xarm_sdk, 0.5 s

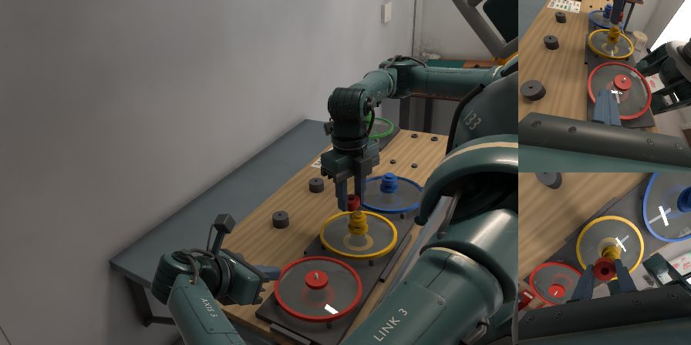R 336 5 992, 0 -1 -100, -40 -92 1, 34. L 382 232 958, -18 -82 -54, -98 21 0, 0. Base. Camera 17 674 1478, 56 -68 -48, -81 -58 -12
right.set_servo_cartesian([336.1, 5.0, 992.0, 179.4, -0.2, -23.4])
right.set_gripper_position(262)
left.set_servo_cartesian([382.4, 231.8, 958.0, 179.5, -57.2, -101.6])
left.set_gripper_position(0)
base.move(0.0, 0.0, 0.0)

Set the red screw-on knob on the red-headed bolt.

right.set_servo_cartesian([329.8, 121.7, 990.1, 179.4, 0.2, -1.9])
right.set_gripper_position(0)
left.set_servo_cartesian([382.4, 232.0, 958.0, 179.6, -57.2, -101.6])
base.move(-0.1, -0.1, 0.0)
